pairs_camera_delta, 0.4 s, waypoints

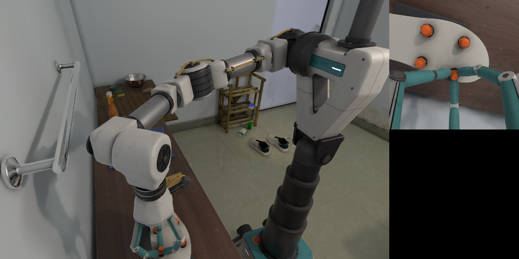R -82 287 524, 1 85 53, 17 52 -83, 12, tips 0 -12 198, 11 6 199, -11 6 199. Base. Camera 701, 0 -84 -54

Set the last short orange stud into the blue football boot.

position x=-1 y=+1 z=+1 rotation rx=+0.0 ry=-11.9 rz=-7.8 grip=+6 thumb thumb_x=+0 thumb_y=-4 thumb_z=+0 index index_x=+3 index_y=+2 index_z=+0 middle middle_x=-3 middle_y=+1 middle_z=-1
